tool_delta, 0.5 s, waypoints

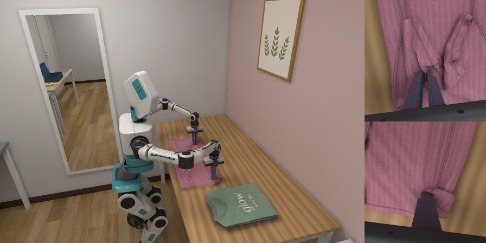R 182 1034 1272, 0 100 0, 97 0 23, 0. L 79 1034 1726, 0 100 0, -97 0 -24, 11. Base. Camera 1050, -1 43 90, 100 3 0

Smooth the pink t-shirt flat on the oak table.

R500502502499500500500 L501496504499500500490 B500500500
